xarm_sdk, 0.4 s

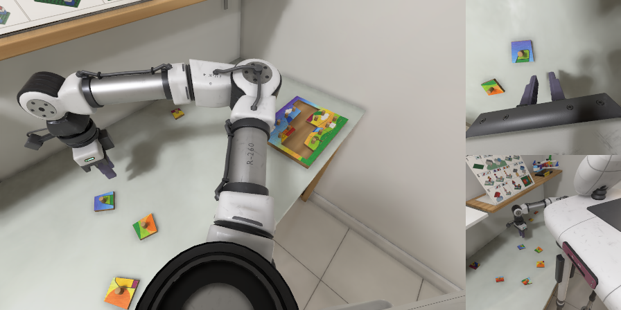R 603 248 73, 1 0 -100, 94 34 1, 23. Base. Camera 245 -14 507, 62 -11 -77, -18 -98 0
arm.set_servo_cartesian([603.3, 247.6, 72.9, 179.5, 0.1, 109.8])
arm.set_gripper_position(175)
base.move(0.0, 0.0, 0.0)

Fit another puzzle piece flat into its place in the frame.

arm.set_servo_cartesian([579.8, 348.9, 72.3, 179.3, -0.1, 109.8])
base.move(-0.2, -0.1, 0.0)
